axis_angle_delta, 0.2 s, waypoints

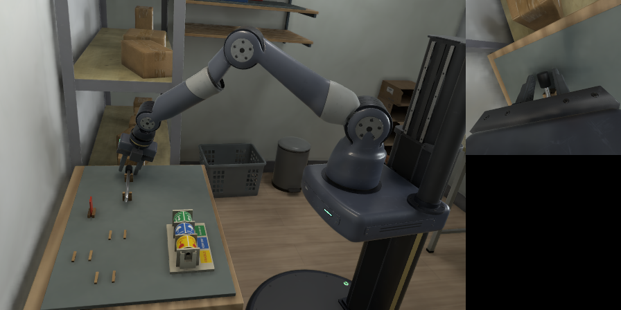R 639 -343 34, 26 -31 -91, -95 10 -31, 37. Base. Camera 698 764 625, -31 -85 -43, -95 30 9

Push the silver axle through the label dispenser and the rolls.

position: 0.0 -0.1 0.0; rotation: 0.46 -0.89 -0.05 0.4; gripper: 0.1
